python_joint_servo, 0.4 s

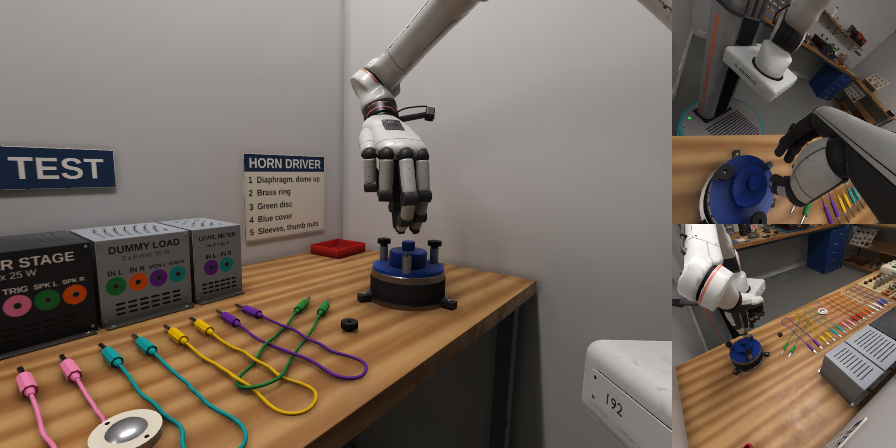R joints 59 32 81 -34 129 153, 330 -397 953, 0 1 -100, -18 98 1, 31, tips 21 40 177, 34 93 178, 9 93 178, -14 57 94, -30 55 85. Torso joints 465. Base. Camera 422 260 1038, 4 -99 -14, -100 -4 0
arm.servo_j([1.030, 0.553, 1.414, -0.589, 2.249, 2.672])
arm.gripper.move(0.031)
arm.move_thumb(0.021, 0.040, 0.177)
arm.move_index(0.034, 0.093, 0.178)
arm.move_middle(0.009, 0.093, 0.178)
arm.move_ring(-0.014, 0.057, 0.094)
arm.move_little(-0.030, 0.055, 0.085)
torso.move(0.465)
base.move(0.000, 0.000, 0.000)

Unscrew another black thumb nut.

arm.servo_j([1.217, 0.564, 1.411, -0.455, 2.169, 2.863])
arm.move_index(0.034, 0.092, 0.178)
arm.move_little(-0.030, 0.056, 0.084)
